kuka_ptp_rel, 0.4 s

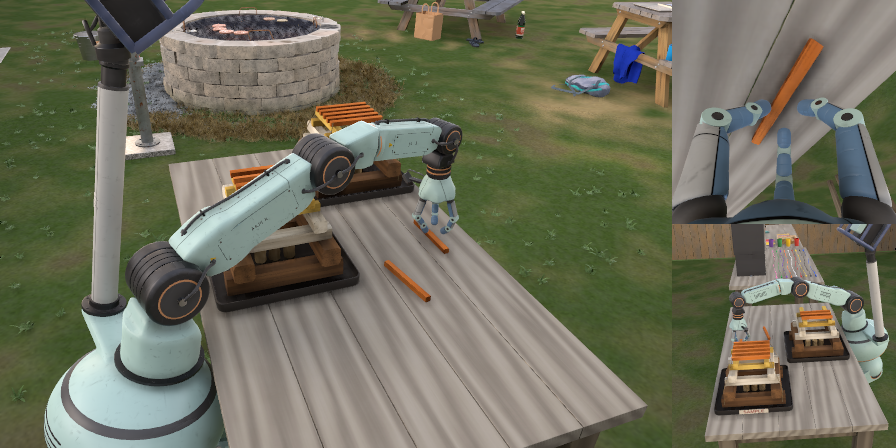R joints -3 48 38 -1 78 16, 679 25 37, 5 -1 -100, 97 -23 5, 36, tips 0 -26 146, 22 13 147, -23 13 146. Torso joints 80. Base. Camera -227 -812 763, 49 70 -52, 82 -57 2

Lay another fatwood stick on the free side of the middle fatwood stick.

PTP_REL {A1 0.07, A2 0.69, A3 1.70, A4 0.01, A5 -2.38, A6 -0.01}
GRIP(22.5)
SET_thumb({thumb_x 0.0, thumb_y 6.4, thumb_z 0.0})
SET_index({index_x -6.1, index_y -4.3, index_z 0.1})
SET_middle({middle_x 7.1, middle_y -4.1, middle_z 0.0})
